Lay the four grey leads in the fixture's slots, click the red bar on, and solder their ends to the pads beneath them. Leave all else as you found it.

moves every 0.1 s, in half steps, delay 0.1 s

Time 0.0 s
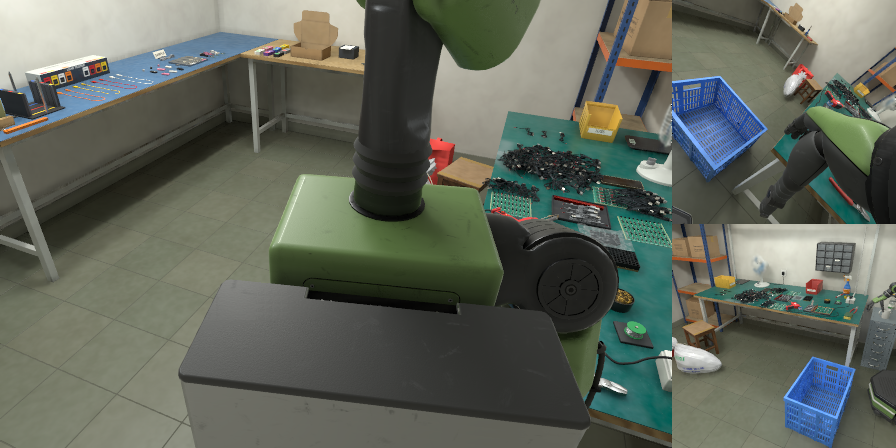C533 R560672405501600500512500599096t515488623i521606624m504606625r487607622e555653314

hold
B500500502
B500500509
B500500519
B500500529
R498500500 B500500538
B500500546
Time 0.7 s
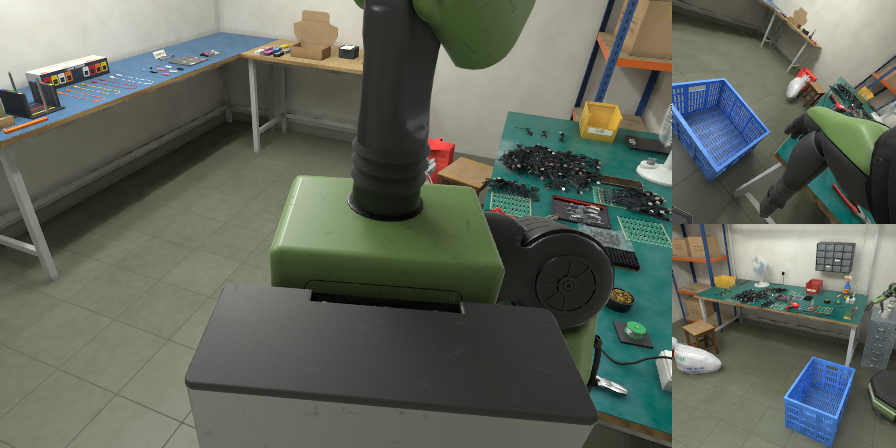C533 R557672407501600500507500600096t515488623i521606624m504606625r487607622e555653316

B500500554
B500500561
R498500502 B500500568
B500500573
B500500577
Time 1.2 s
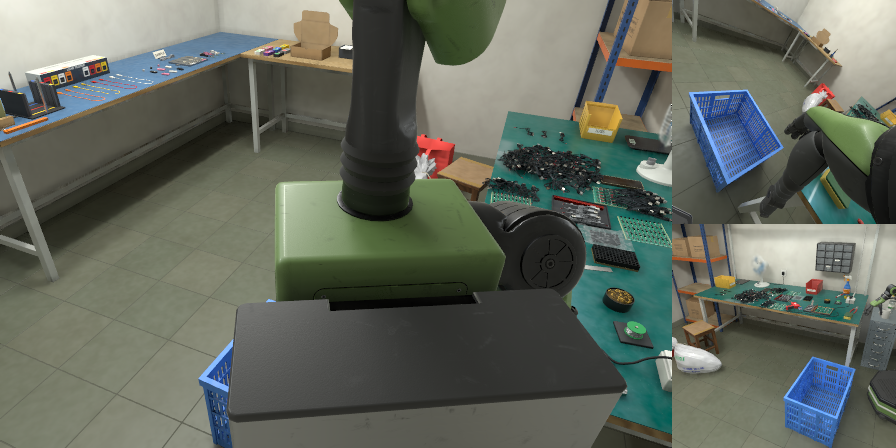C533 R540672415501600500487500599096t515488623i521606624m504606625r487607622e557653326

B500500580
B500500583
B500500585
B500500585
B500500584
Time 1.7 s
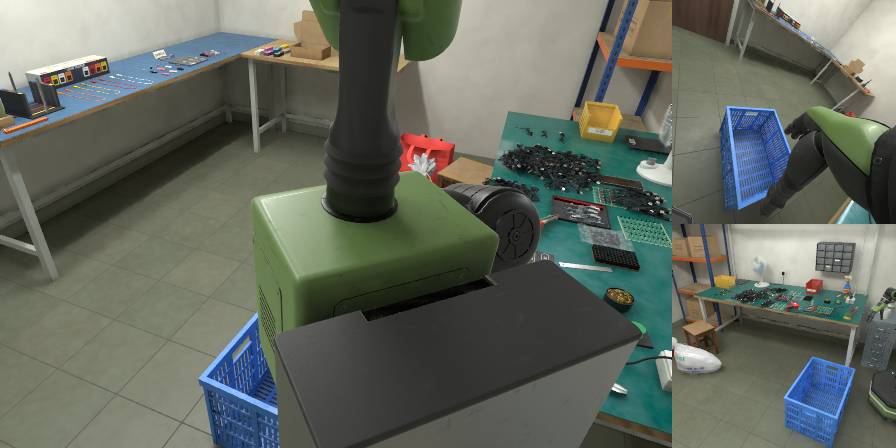C533 R513672420501600500458500591096t515488623i521606624m504606625r487607622e555653339

B500500582
B500500579
B500500575
B500500570
B500500564
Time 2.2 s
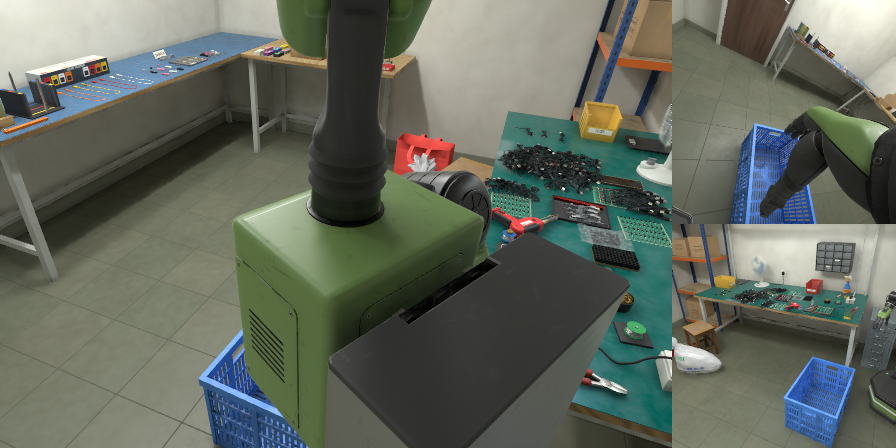C533 R486672416501600501434500575096t515488623i521606624m504606625r487607622e550653352

B500500556
B500500549
B500500540
R502500500 B500500531
B500500523
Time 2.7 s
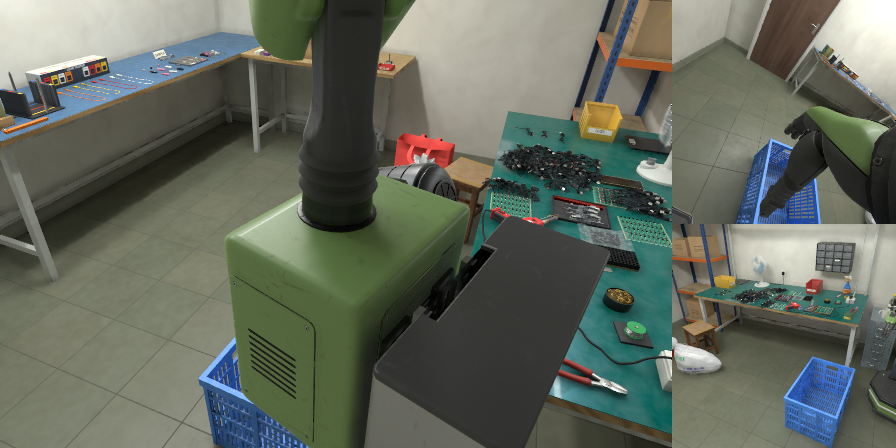C533 R469672410501600501420500560096t515488623i521606624m504606625r487607622e545653359

B500500513
B501500505
B506500502
R500500500 B514500505
B524500509
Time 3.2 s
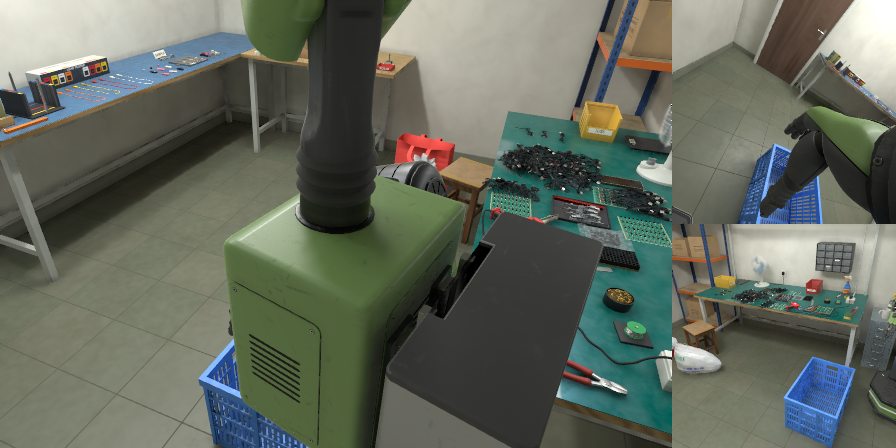C533 R466672408501600501418500557096t515488623i521606624m504606625r487607622e543653361

B532500512
B540501515
B547501518
B553501520
B559501521
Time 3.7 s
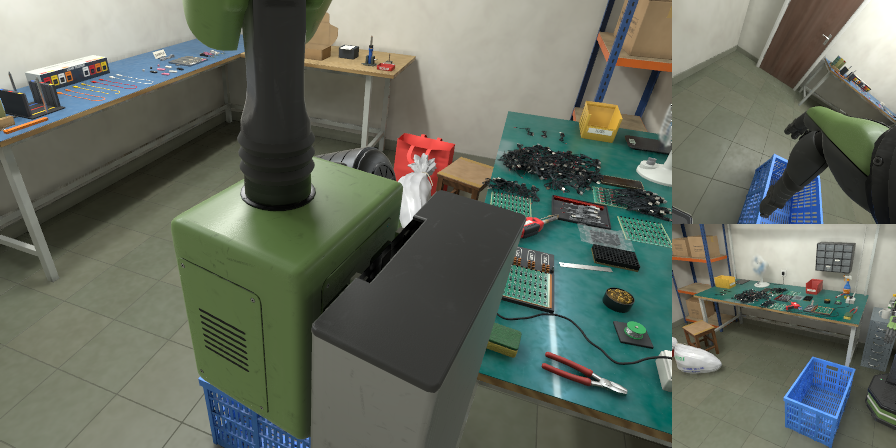C533 R447672415500600501415500553096t515488623i521606624m504606625r487607622e527653372

B564501524
B568502525
B571502527
B573502527
B573502526
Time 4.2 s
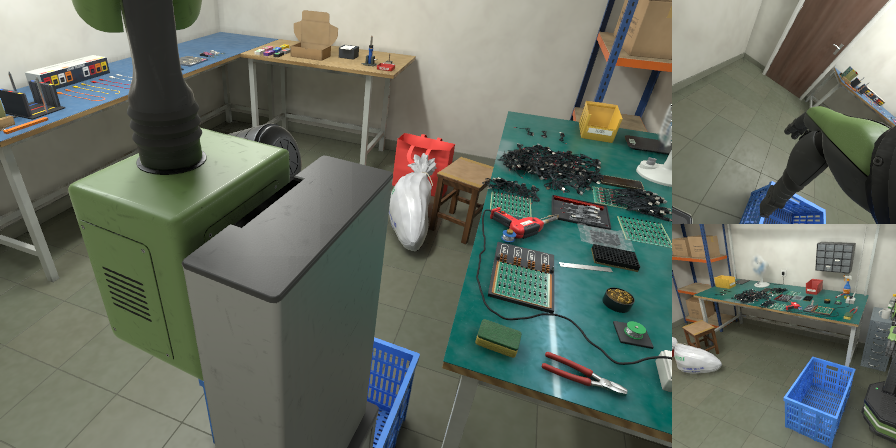C533 R411672427500600501411500545096t515488623i521606624m504606625r487607622e494653391

B573502527
B571502526
B568502525
B565502524
B561501521
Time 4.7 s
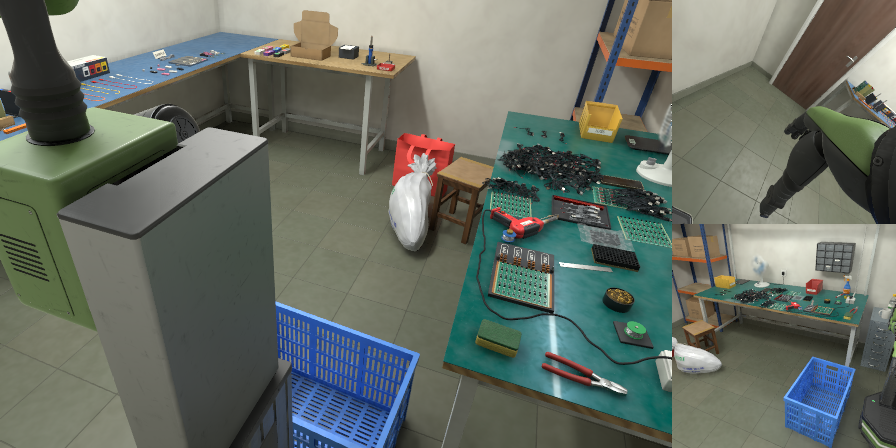C533 R369672437501600501407500536096t515488623i521606624m504606625r487607622e456653409

B556501519
B550501518
B542501517
B534501512
B526500509
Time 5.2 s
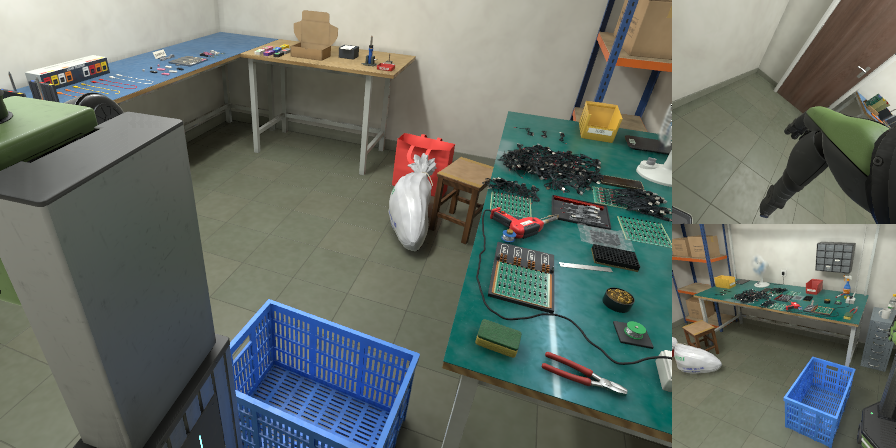C533 R337672441501600501404500529096t515488623i521606624m504606625r487607622e426653419

B518500506
B510500504
B504500501
B506500496
B511500490
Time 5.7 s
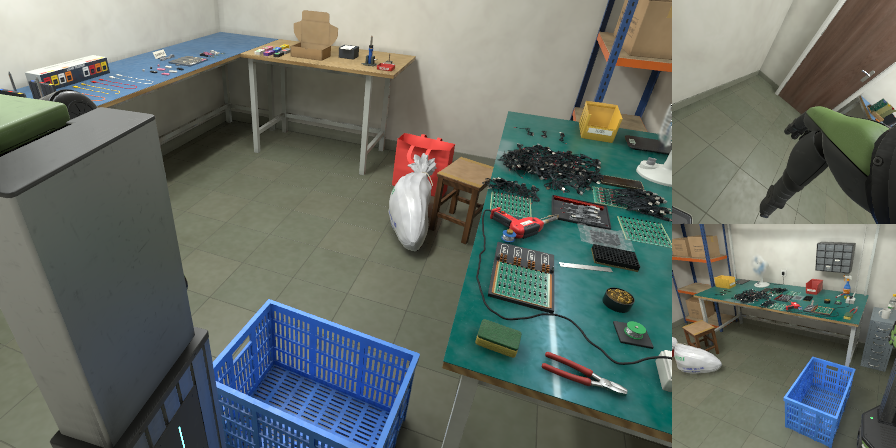C533 R328672442500600501404500527096t515488623i521606624m504606625r487607622e417653422

B519500483
B525500477
B531499471
B536499465
B542499462
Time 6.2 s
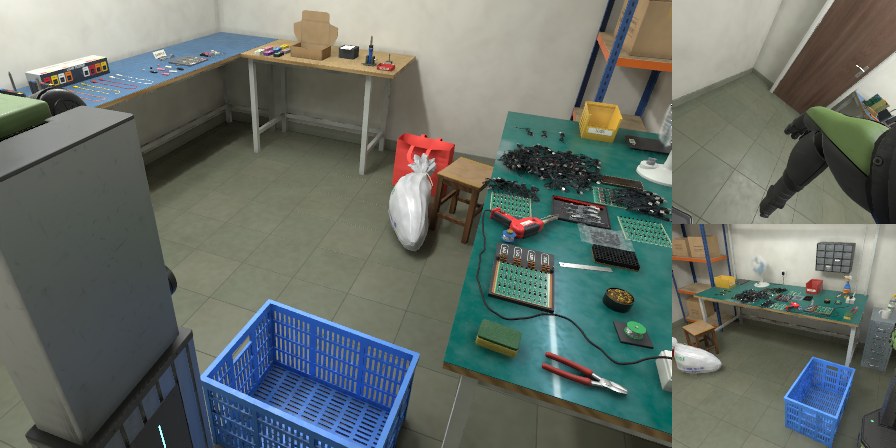C533 R322672449500600501406500533096t515488623i521606624m504606625r487607622e410653424

R500500502 B547498459
B553498452
B557497449
B561497446
B564497443
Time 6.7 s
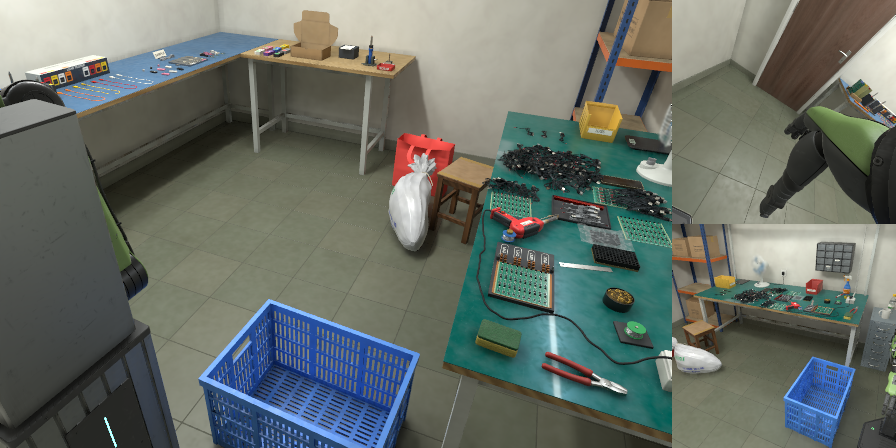C533 R310672469501600501412500548096t515488623i521606624m504606625r487607622e393652430

B567496441
B570496437
B573495435
B575495435
B576495434
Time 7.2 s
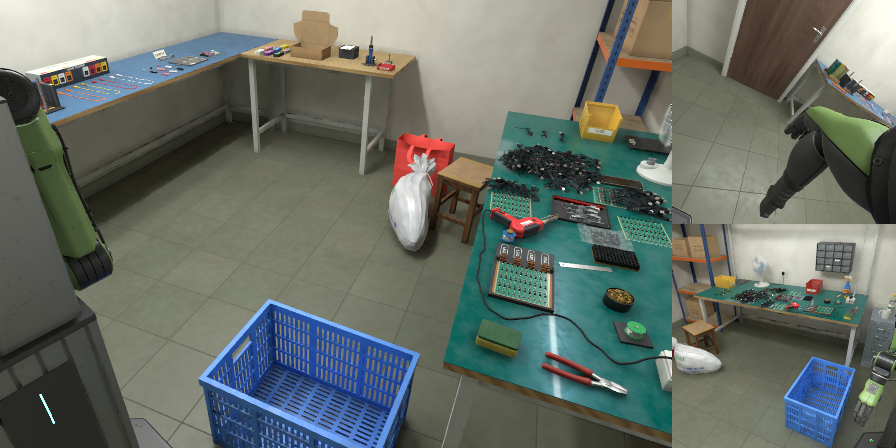C533 R299672498501600501425500566096t515488623i521606624m504606625r487607622e370652442

B577495434
B577495433
B576495434
B574495435
B573495436
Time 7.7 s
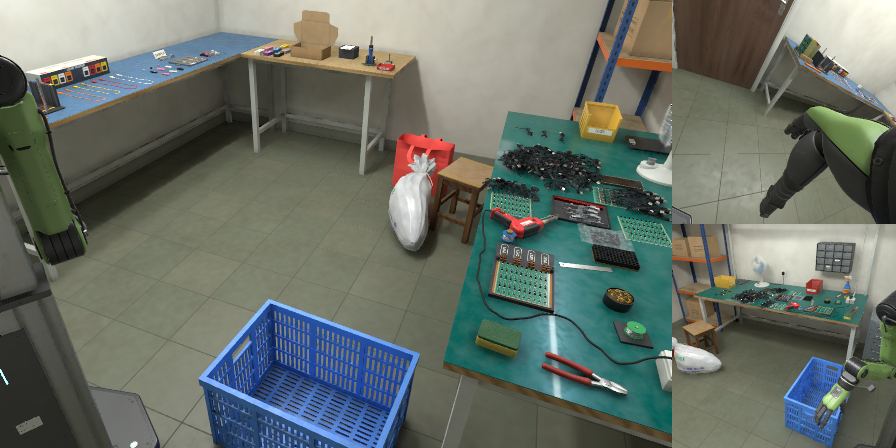C533 R293672534501600501443500582096t515488623i521606624m504606625r487607622e349652462

B571495439
B569496441
B567496443
B563496446
B559496449
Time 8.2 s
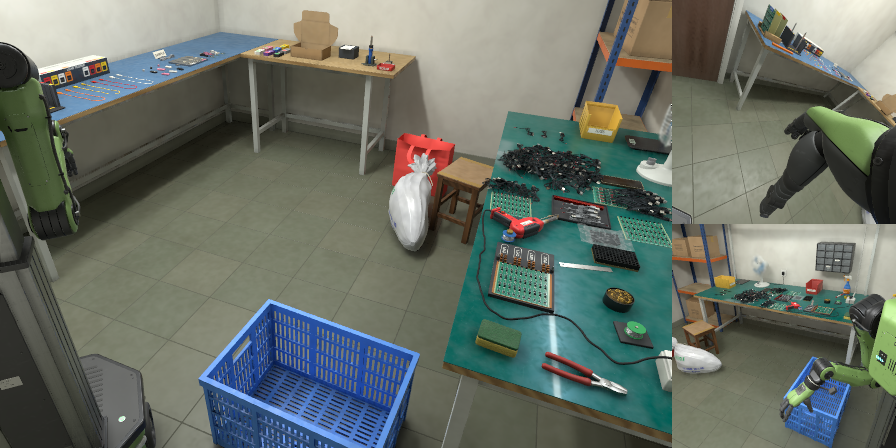C533 R296672568501600500464500593096t515488623i521606624m504606625r487607622e334652485

B555497453
B550497458
R500500500 B545497462
B540498466
B534498473
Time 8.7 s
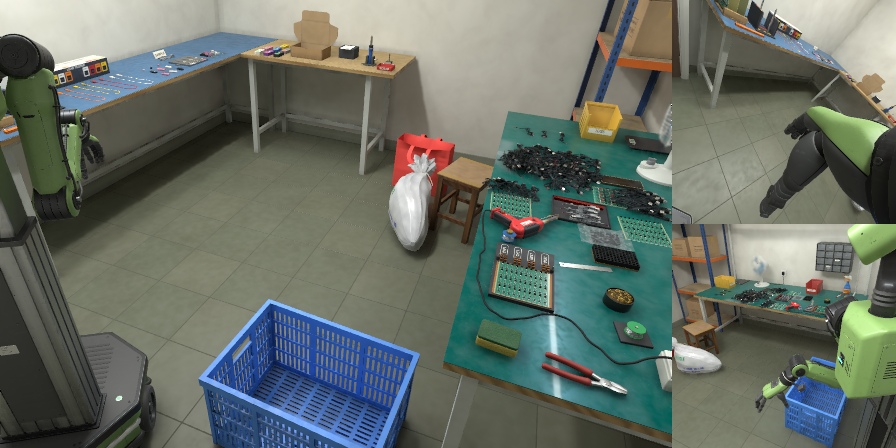C533 R304672592501600500481500598096t515488623i521606624m504606625r487607622e327653504

B528498477
B522499483
B517499490
B511499494
hold
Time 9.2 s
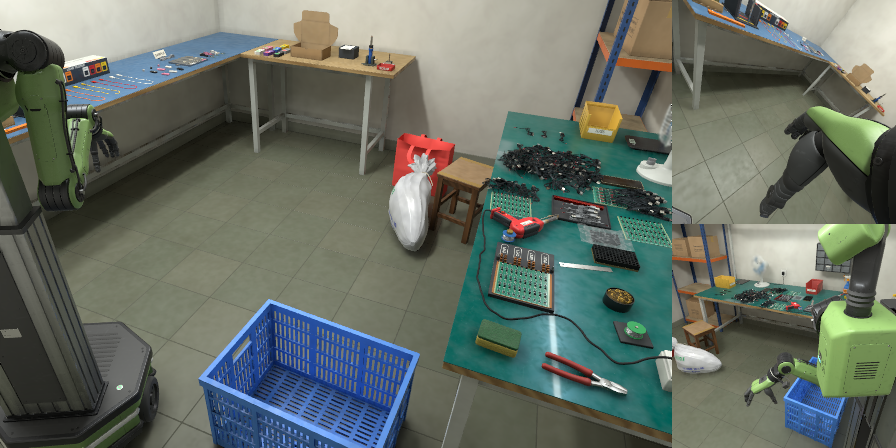C533 R309672604501600500489500599096t515488623i521606624m504606625r487607622e324653514

B503499496
B507499491
B515499484
R499502504 B522499481
B528499479
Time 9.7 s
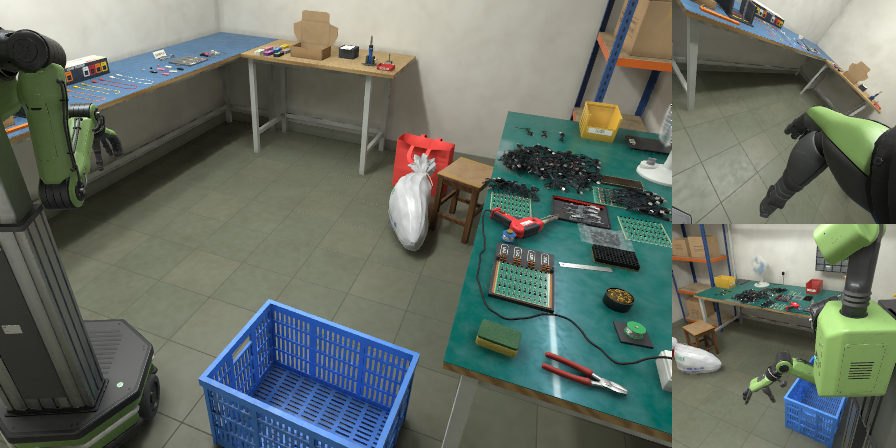C533 R312672606501600500492500600096t515488623i521606624m504606625r487607622e324653517

B533499477
B539499472
B544499466
B550498461
B554498456
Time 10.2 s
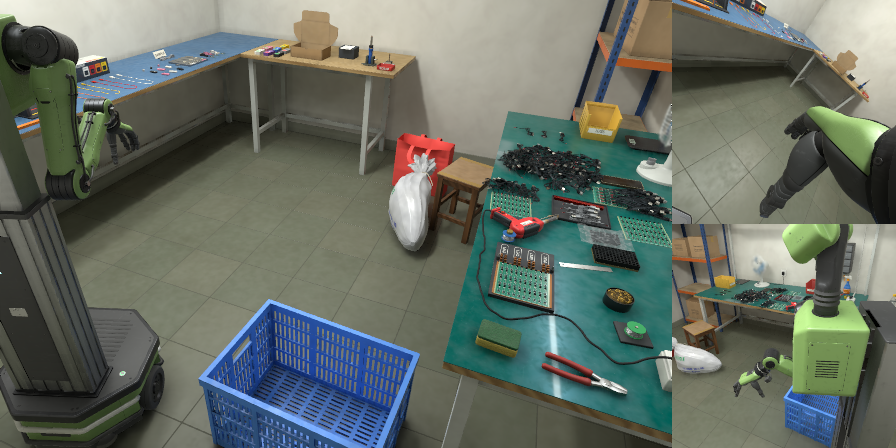C533 R321672621501600500504500600096t515488623i521606624m504606625r487607622e322653530

R502500502 B558498452
B561498449
B565497444
B569497440
B571496437
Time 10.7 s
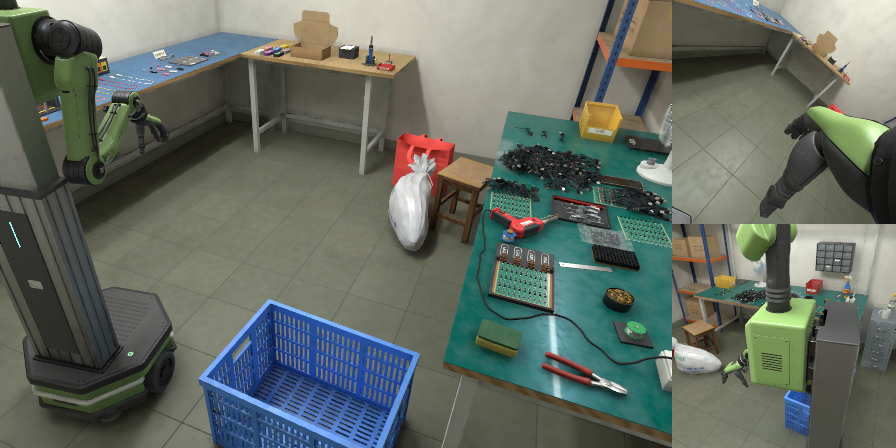C533 R339672642501600500523500597096t515488623i521606624m504606625r487607622e324653552

B573496435
B574496434
B575496434
B576495431
B576495431
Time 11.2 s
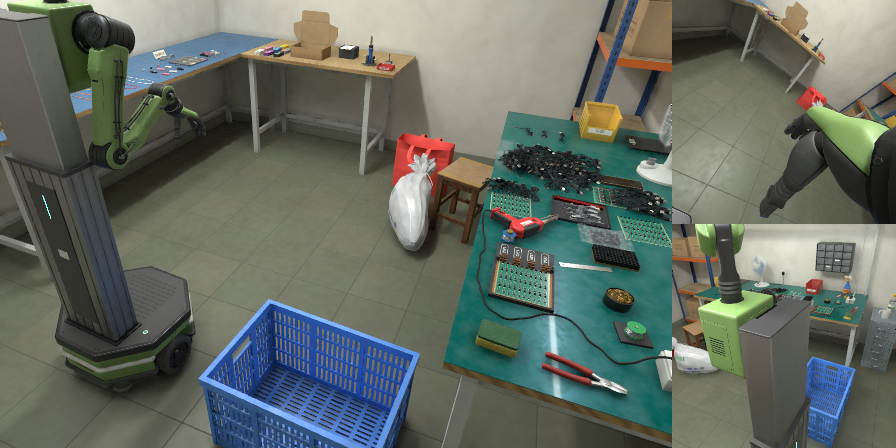C533 R367672663501600499546500589096t515488623i521606624m504606625r487607622e331653579

B575495433
B573496435
B572495435
B569496438
B567496441
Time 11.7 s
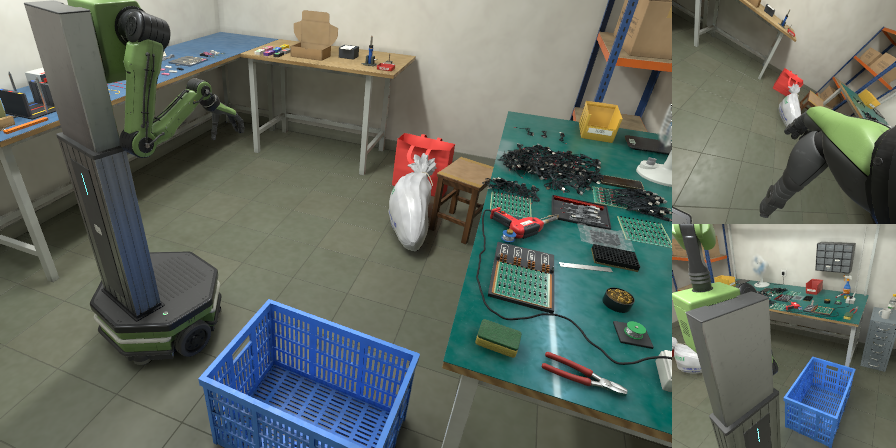C533 R401672676501600499567500575096t515488623i521606624m504606625r487607622e344653604

B564496444
B560497446
B555497453
B551497456
B547498459
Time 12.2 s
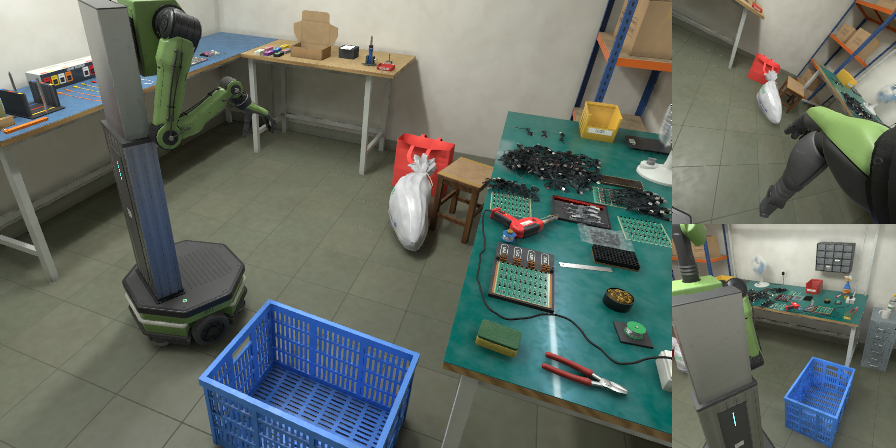C533 R430672680501600499581500559096t515488623i521606624m504606625r487607622e360653621

B541498466
B536499471
B530499476
B524499482
R498500500 B517499487
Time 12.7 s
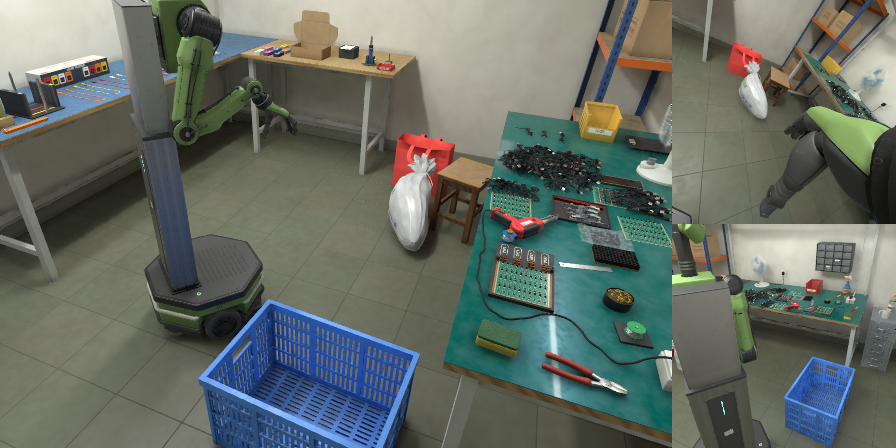C533 R450672679500600499588500548096t515488623i521606624m504606625r487607622e372653631

B511500492
B505500496
B507500492
B516499481
B530499467
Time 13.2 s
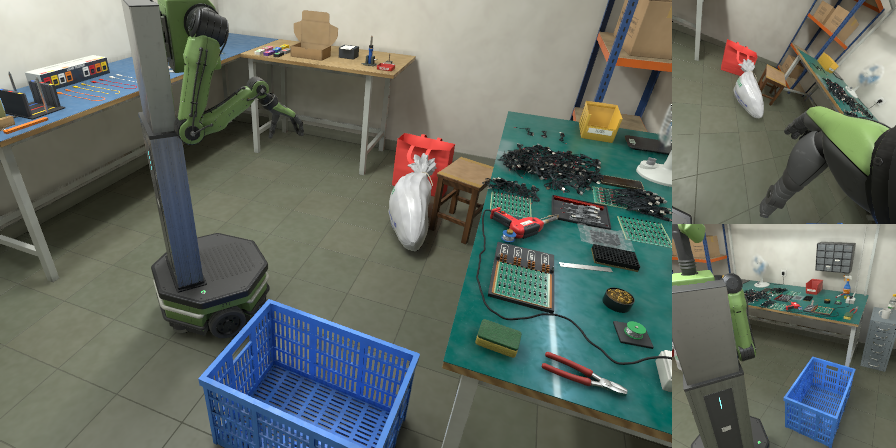C533 R455672679501600499589500545096t515488623i521606624m504606625r487607622e376653633

B542498459
R507502503 B553498451
B560497441
B564496436
R502500498 B564496434
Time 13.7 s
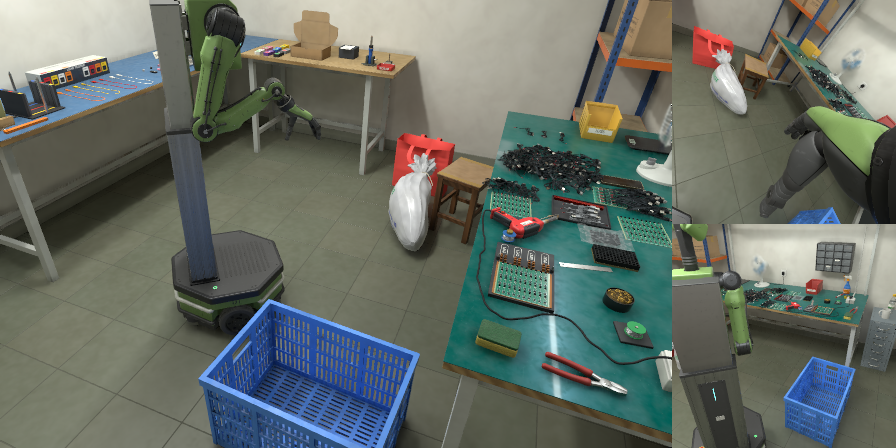C533 R475672672500600499596500529096t515488623i521606624m504606625r487607622e389653640

B561497439
B555497444
B546498452
B535499464
B522499479
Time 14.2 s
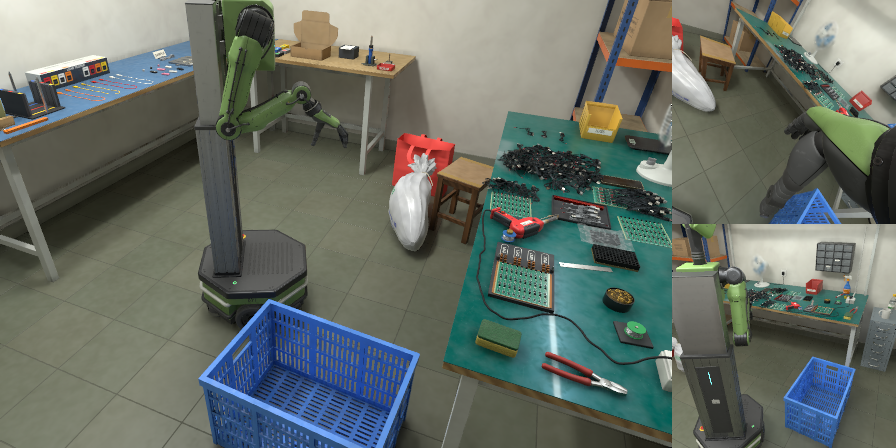C533 R500672658500600499600500507096t515488623i521606624m504606625r487607622e409653646

R496498501 B508500491
R497498503
hold
hold
hold
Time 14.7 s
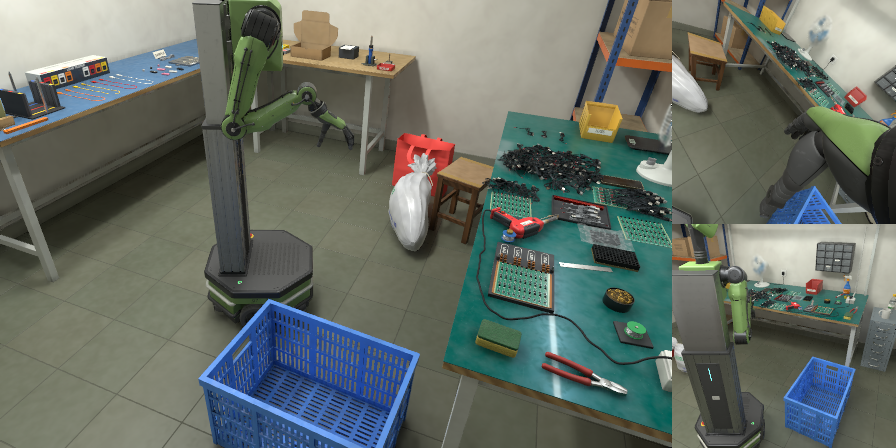C533 R503672656500600499600500504096t515488623i521606624m504606625r487607622e413653647

hold
hold
hold
hold
hold
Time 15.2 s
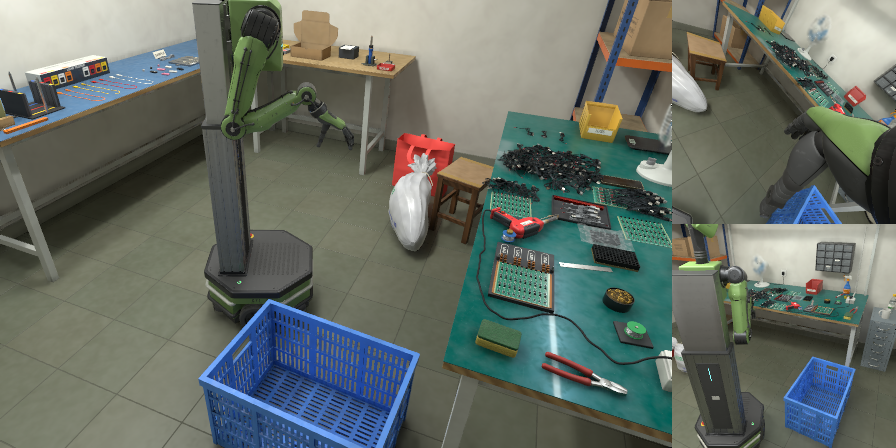C533 R504672656500600499600500503096t515488623i521606624m504606625r487607622e413653647

hold
hold
hold
hold
Ri501500500r500492501
Ri502500500m501500500r500462496
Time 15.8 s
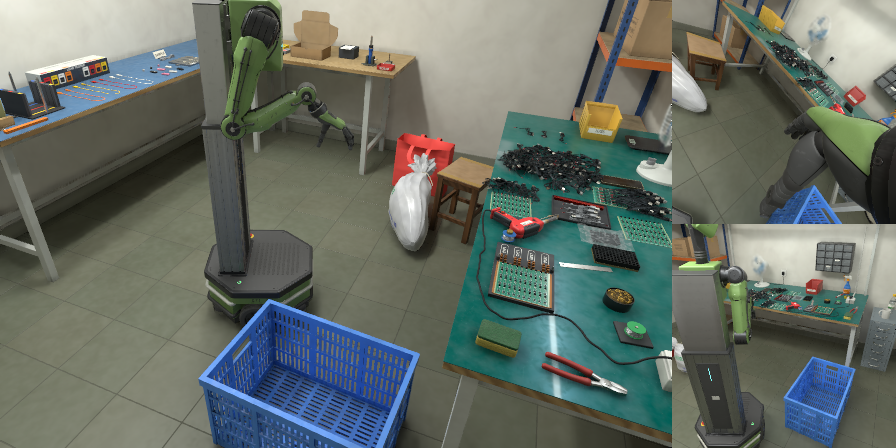C533 R504672656500600499600500503096t515488623i521606624m504606625r487606622e413653647

Rm502500500r502438471
Ri502500500m502500500r502449450
Rr503475455
Rr501496475
hold
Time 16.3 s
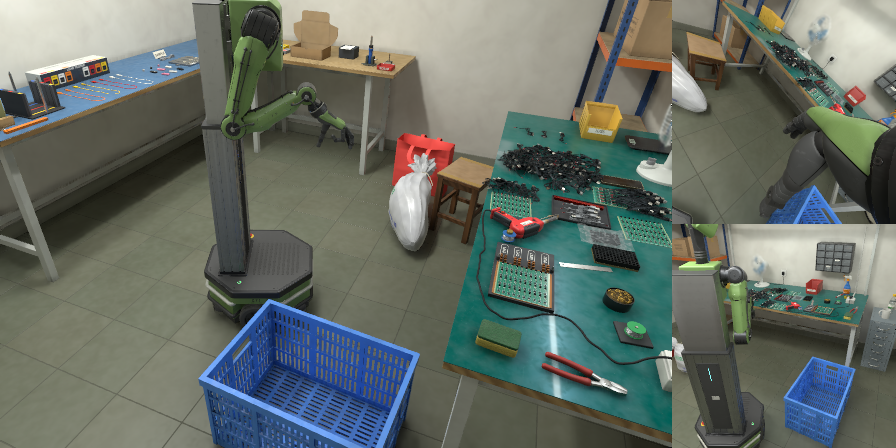C533 R504672656500600499600500503096t515488623i524605624m506606625r490540572e413653647

Rr500501496
R500500498504506499500t500508501i500489501m500492500
R498502492508516498500t500512501i500485501m500488500
R497506484514528497500t500513501i500487500m500488500
R496508474520538498500t500512500i500489500m500488500
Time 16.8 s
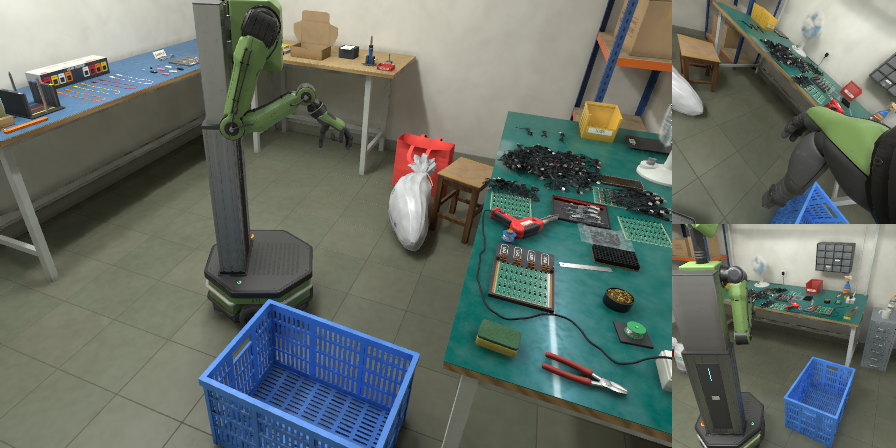C533 R503672655501600503600499496082t515498624i524592626m506597625r490540566e412652646

R495512466524546497500t500513500i500488500m500488500
R493514459524548499500t500512500i500488500m500488500
R489514449524550499500t500512500i500488500m500488500
R487514441522550499500t500510500i500488500m500488500
R485518434521552502500t500509500i500488500m500488500
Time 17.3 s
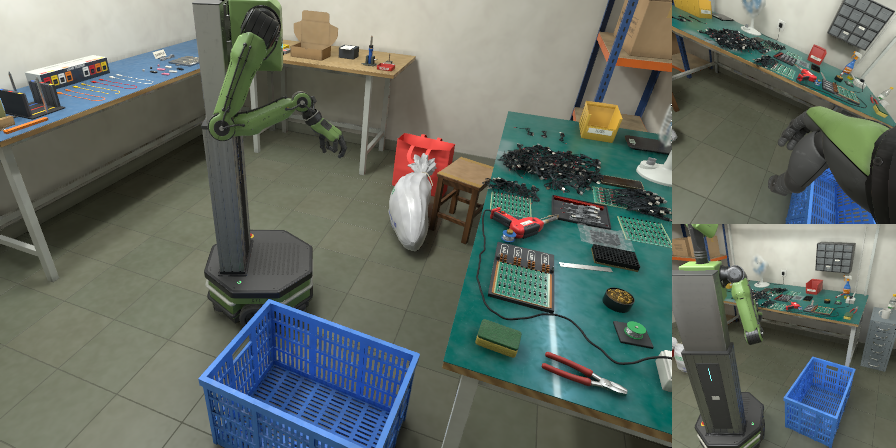C533 R502675645508597522590503456044t515516624i524574626m506578625r490540566e406647628

R486520425517552504500t500509500i500494500m500488500
R484520419513554505500t500510500i500495500m500495500
R484520416511554504500t500504500m500495500
R480520410507554503500t500504500
R476518407503556503500t500506499i499496499m500496499r500500499
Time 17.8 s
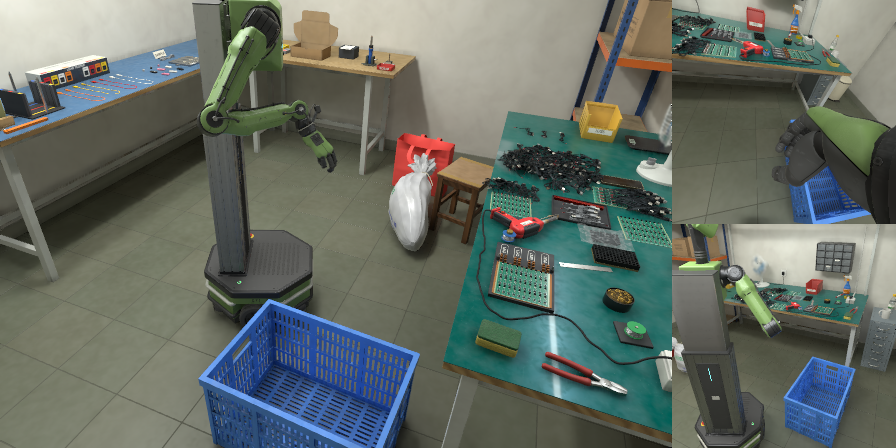C533 R497681625518594529559513421021t515528625i524563626m506564626r490540566e405633602

R473516404499556504500t502520494i498490497m500490496r500500497
R470516402495556503500t500501500i500501500m501500500r500499500
R468512402490552502500i501504501m500503501r500500501
R465510407488548501500
R469508423488538501500
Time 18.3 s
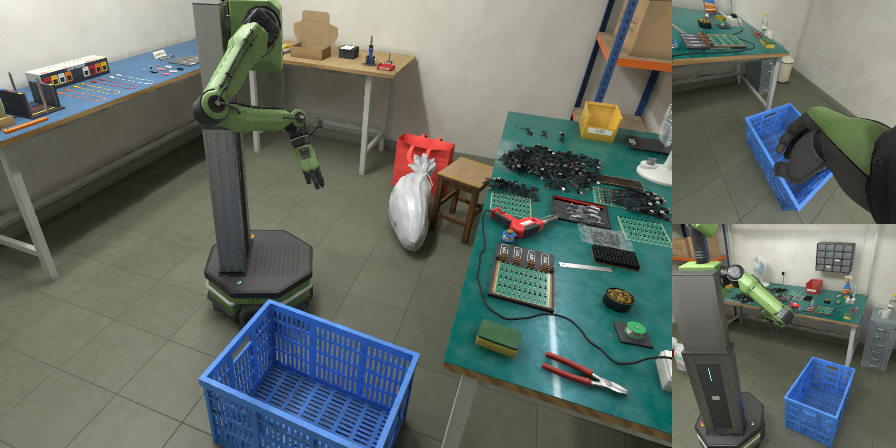C533 R490685600527595514515511402014t515533624i524562625m506562625r490540566e410617585

R475504444490528500500
R485502467492516500500
hold
hold
R500498502500500500500
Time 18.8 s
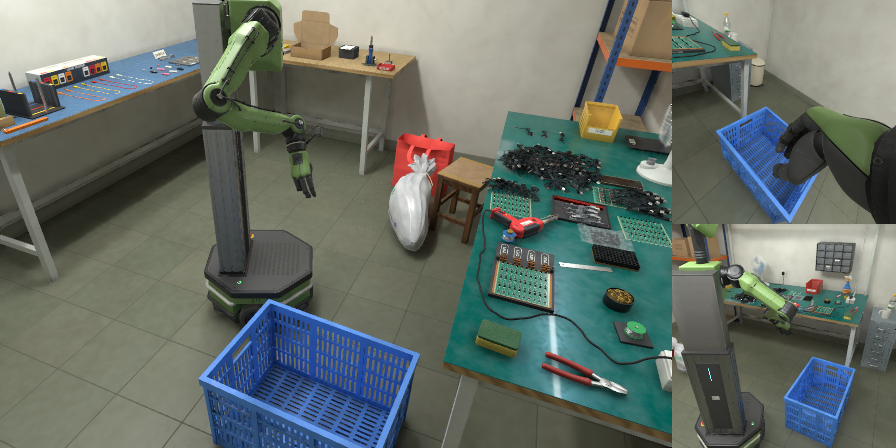C533 R485686589528596504498504400016t515531624i524562625m506563625r490540566e412611580

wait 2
R500500500 B501500500
B506500498
B513500497
B520500495
B527500493
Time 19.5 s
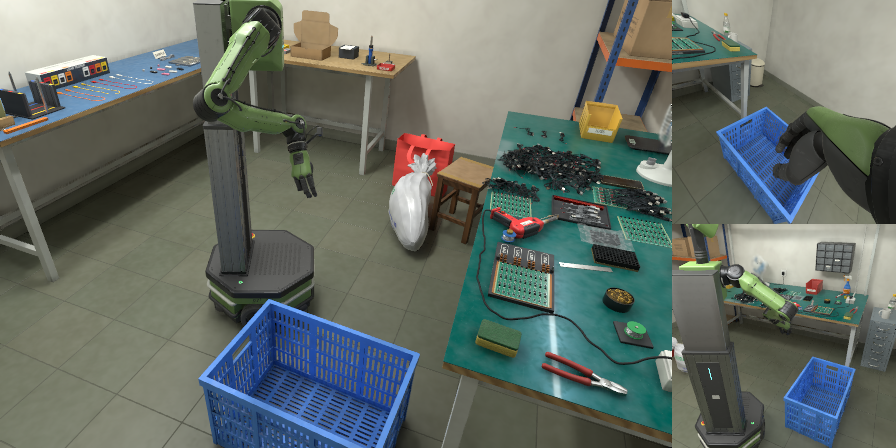C533 R486686589529596503497504400016t515531624i524562625m506563625r490540566e414611580

B534500491
B540500490
B545500488
B551499486
B556499484
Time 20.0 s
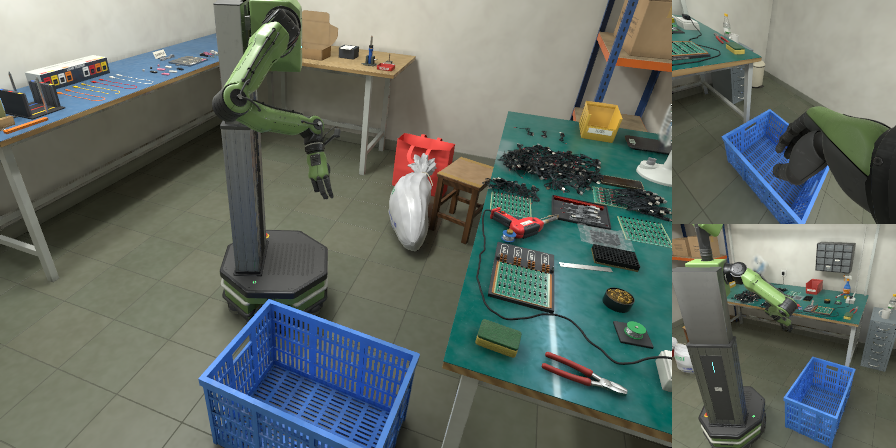C533 R502686587529596502494504400016t515531624i524562625m506563625r490540566e429611581

B561499484
B564499484
B568499483
B570499482
B573499481
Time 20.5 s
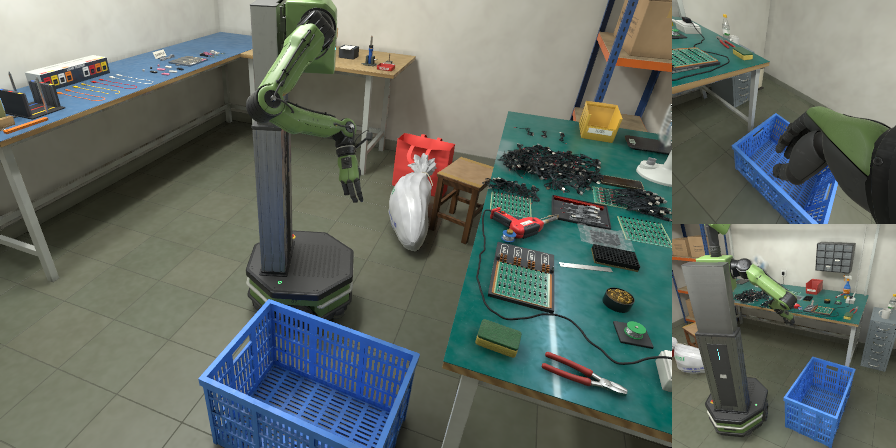C533 R527686583529596501488504401016t515531624i524562625m506563625r490540566e454611581

B574499480
B576498479
B575498479
B575498481
B574499482
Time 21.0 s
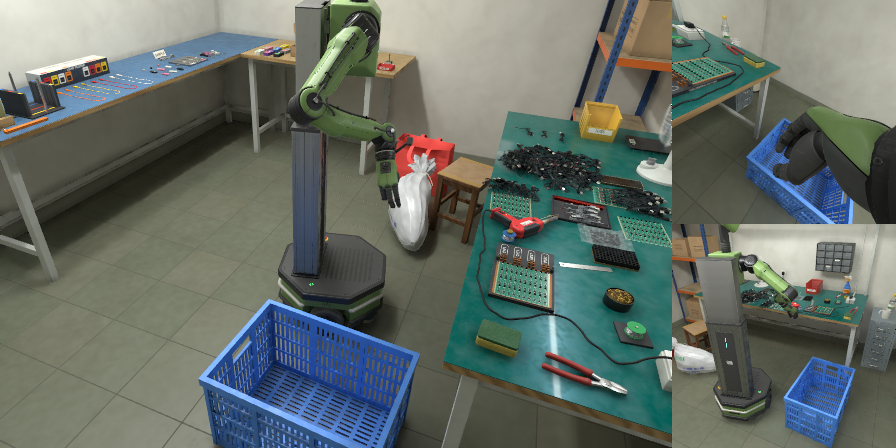C533 R558686575529596499480504402016t515531624i524562625m506563625r490540566e485611579

B573499482
B570499482
B567499481
B563499482
B559499484
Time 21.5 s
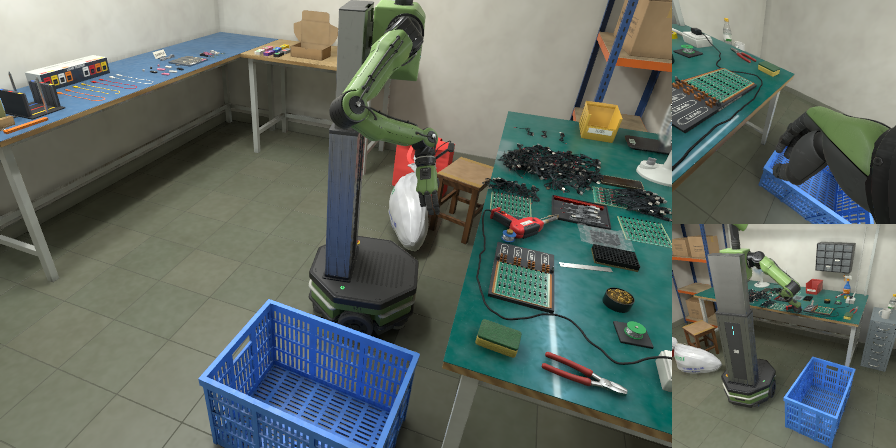C533 R588686566528596497474504404016t515531624i524562625m506563625r490540566e515611575

B555499486
B550499487
B544499489
B538499491
B532500493
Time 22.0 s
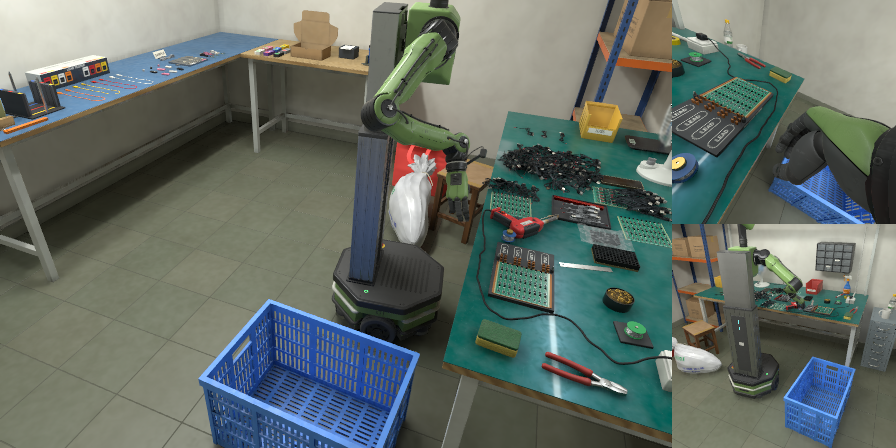C533 R609686558528596495469504405016t515531624i524562625m506563625r490540566e536611571

B525500494
B518500495
B512500496
hold
B501500505
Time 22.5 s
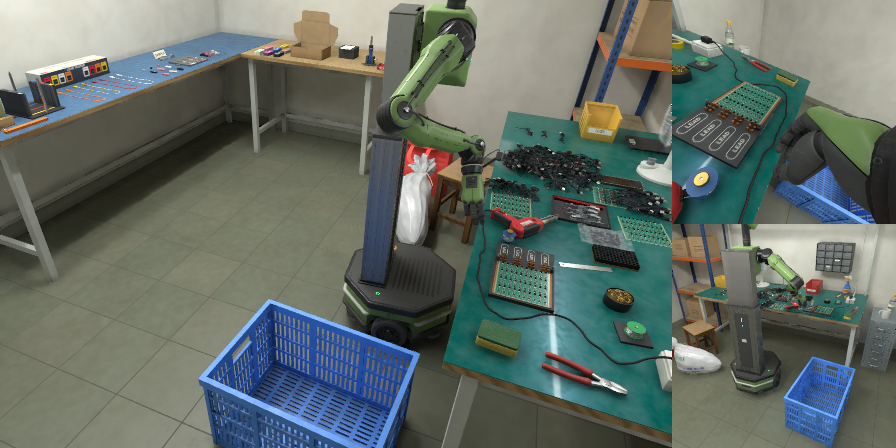C533 R618686554528596495467504406016t515531624i524562625m506563625r490540566e546611569

B499500516
B500500530
R504500501 B501500542
B502500552
B502500562
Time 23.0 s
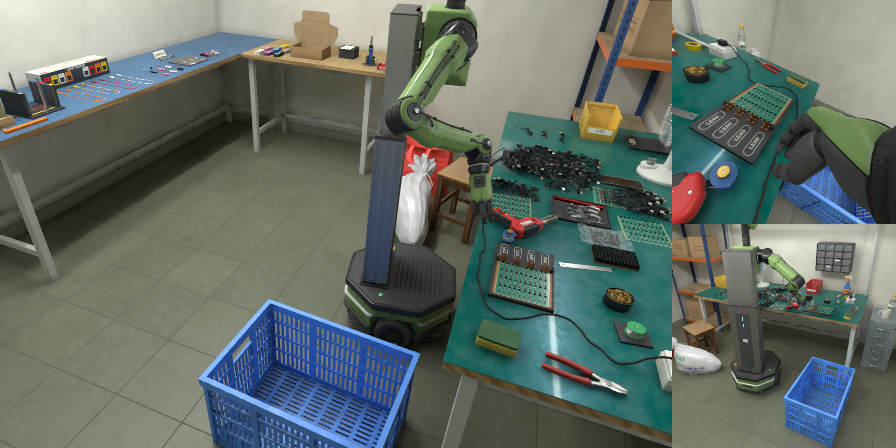C533 R627686557529596497474504403016t515531624i524562625m506563625r490540566e554611566

B501500570
B501500575
R502500502 B502500578
B502500580
B502500580
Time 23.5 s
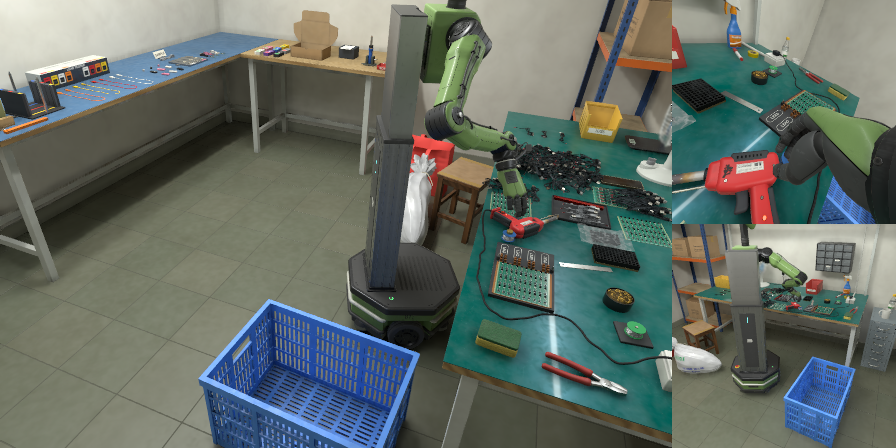C533 R656686570528596504499504400016t515531624i524562625m506563625r490540566e583611561

B502500578
R498498500 B502500573
B501500567
B501500558
B501500548
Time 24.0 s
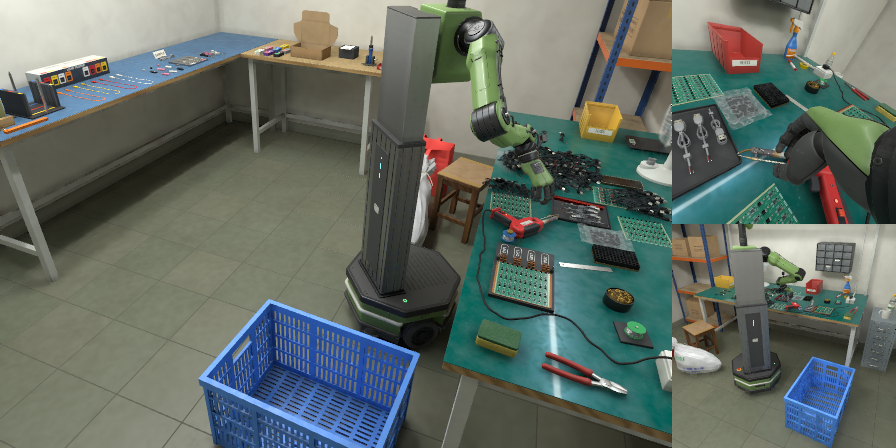C533 R683686593526596512527504404016t515531624i524562625m506563625r490540566e615612563

R498500498 B501500536
B501500525
B500500512
R500500498
hold
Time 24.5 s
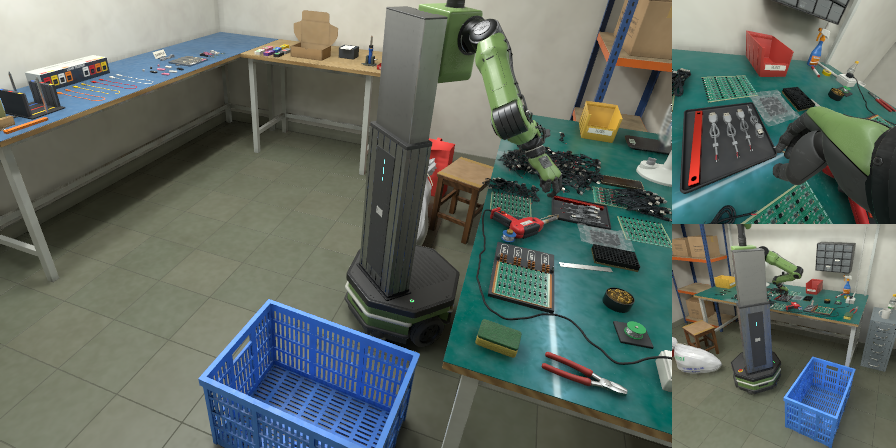C533 R692686604524596515538504408016t515531624i524562625m506563625r490540566e628611567

hold
hold
hold
hold
hold
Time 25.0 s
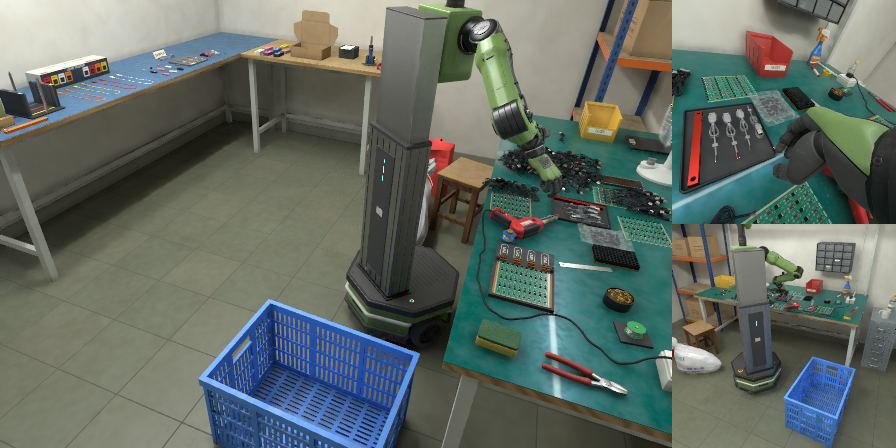C533 R692686604525596515538504408016t515531624i524562625m506563625r490540566e628611567

hold
R521504495499512496500
R545508488496526493500
R572514482494540493500
R591518478495550495500
R602518480496556499500
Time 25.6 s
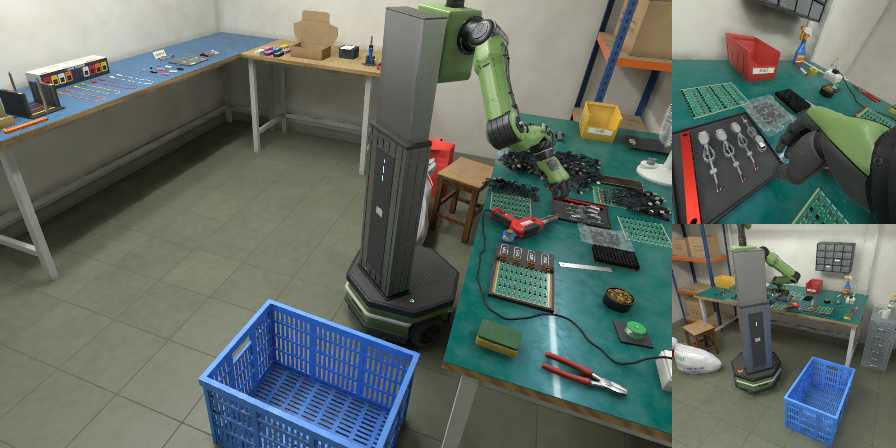C533 R703689601531595506518501402016t515531624i524563625m506563625r490540566e629622574

R600514480497558505500
R594510481498556511500
R584504482500552516500
R563498486501540516500
R539494491503526512500
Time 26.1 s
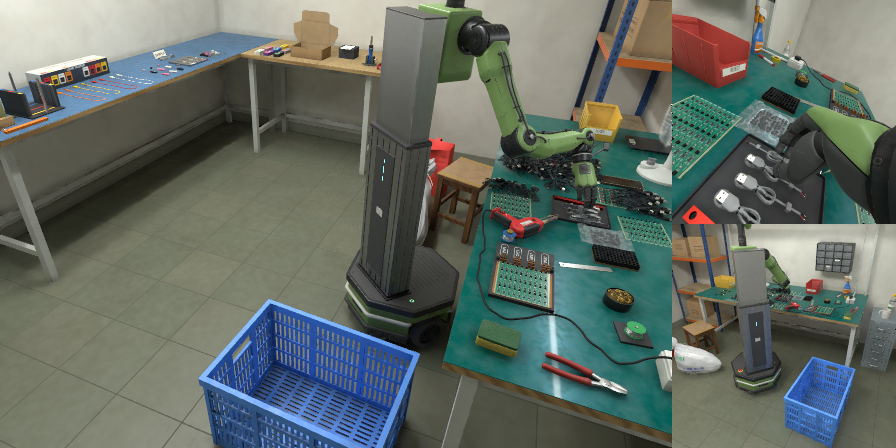C533 R727692596521597491469498405016t515531624i524563625m506563625r490540566e652639598

R517496494501512506500
hold
hold
R498498500500500498500
R500498500
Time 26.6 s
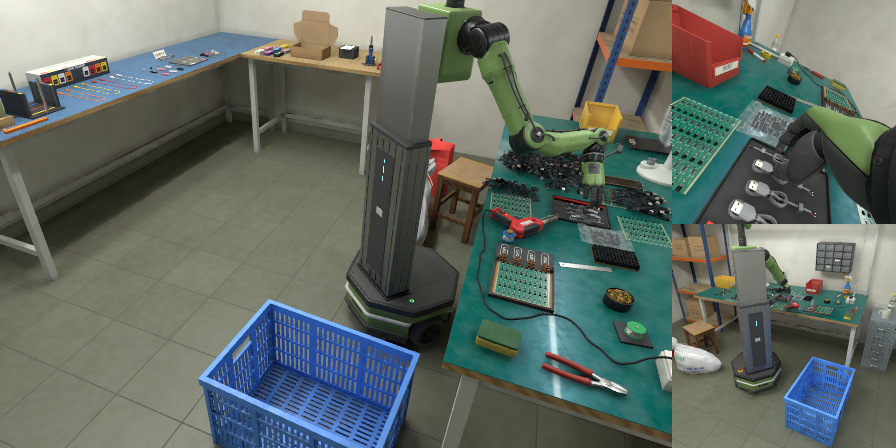C533 R730692595516598490462497408016t515531624i524563625m506563625r490540566e661639604

hold
R500500500
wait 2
R500518500503500503500
R502536500506500507500
R502546500506500507500
